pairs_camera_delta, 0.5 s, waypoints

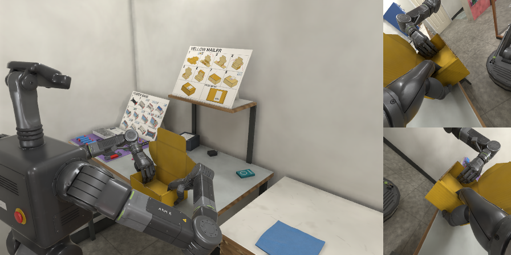R -70 321 1183, -11 89 43, -77 -35 53, 2, tips 18 44 121, 23 61 125, 4 60 124, -12 60 120, -28 59 109. L -234 258 1336, 7 97 25, -62 -16 77, 4, tips 15 -40 122, 21 -59 124, 4 -58 123, -12 -61 120, -28 -60 109. Base. Camera 720, 0 -94 -34

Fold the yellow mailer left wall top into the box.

R: position x=-1 y=+22 z=+4 rotation rx=-1.5 ry=+0.2 rz=-0.9 grip=-2 thumb thumb_x=+1 thumb_y=+24 thumb_z=-12 index index_x=-2 index_y=-20 index_z=-8 middle middle_x=+0 middle_y=-7 middle_z=-3 ring ring_x=+0 ring_y=-2 ring_z=+0 little little_x=+0 little_y=-1 little_z=+0 | L: position x=+11 y=+0 z=-11 rotation rx=+1.4 ry=-1.6 rz=+0.7 grip=+1 thumb thumb_x=+0 thumb_y=+0 thumb_z=+0 index index_x=+0 index_y=-1 index_z=+0 middle middle_x=+0 middle_y=-1 middle_z=+0 ring ring_x=+0 ring_y=+0 ring_z=+0 little little_x=+0 little_y=+0 little_z=+0
